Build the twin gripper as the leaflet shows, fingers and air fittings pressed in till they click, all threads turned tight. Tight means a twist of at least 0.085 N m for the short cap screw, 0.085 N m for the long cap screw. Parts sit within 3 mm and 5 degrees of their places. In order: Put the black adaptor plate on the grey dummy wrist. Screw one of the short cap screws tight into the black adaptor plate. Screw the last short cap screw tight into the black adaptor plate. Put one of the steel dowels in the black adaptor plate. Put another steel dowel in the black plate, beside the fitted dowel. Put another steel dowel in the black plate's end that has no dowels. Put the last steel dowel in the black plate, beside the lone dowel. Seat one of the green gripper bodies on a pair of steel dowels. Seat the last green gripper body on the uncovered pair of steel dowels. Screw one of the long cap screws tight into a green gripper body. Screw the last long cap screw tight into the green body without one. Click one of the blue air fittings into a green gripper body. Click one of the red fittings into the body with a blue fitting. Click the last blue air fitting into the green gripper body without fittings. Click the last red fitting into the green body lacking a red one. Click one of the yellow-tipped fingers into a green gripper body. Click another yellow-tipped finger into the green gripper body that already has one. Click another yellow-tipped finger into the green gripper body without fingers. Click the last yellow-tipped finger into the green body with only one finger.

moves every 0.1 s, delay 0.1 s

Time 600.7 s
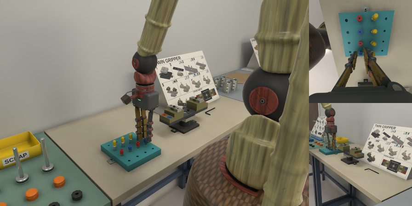C522 R496609442500600500431500572022e532450401

hold
hold
hold
R502499500
hold
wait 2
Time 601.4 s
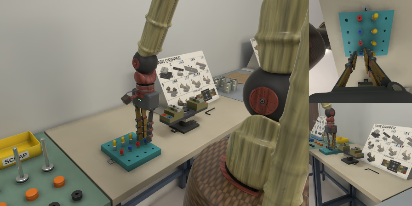C522 R496609442500600500431500572022e532451402

R500498501500500500477
hold
hold
hold
hold
hold
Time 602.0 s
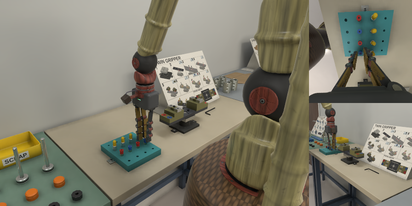C522 R495609442500600500431500572014e532451402

hold
hold
R501489499
R501478500
R503463502
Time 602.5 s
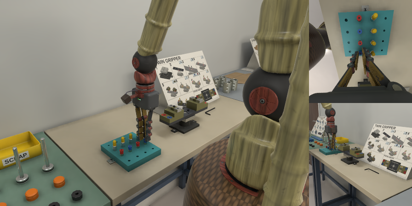C522 R495605442500600500431500572011e534448399

R506452506
R515451516
R524459527
R532472537
R536482543
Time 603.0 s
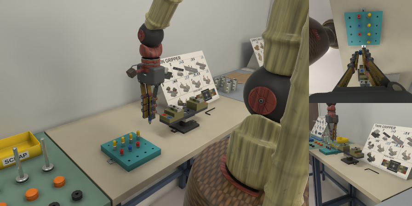C522 R503585450499600500431499572011e546440393

R538488544
R539488544
R539488543
R539488543
R539489543
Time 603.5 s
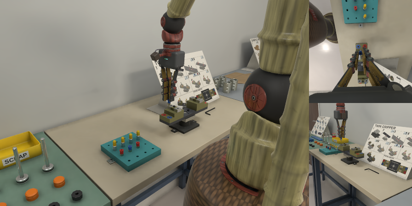C522 R522579473499600499431500572011e552441401

R538488544
R538488543
R538489543
R538490543
R538492541
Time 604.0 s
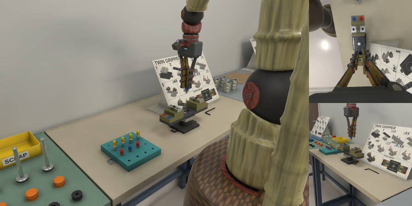C522 R544573499499600499431500572011e558445414

R533504536
R527517529
R517528518
R508532508
R503529501
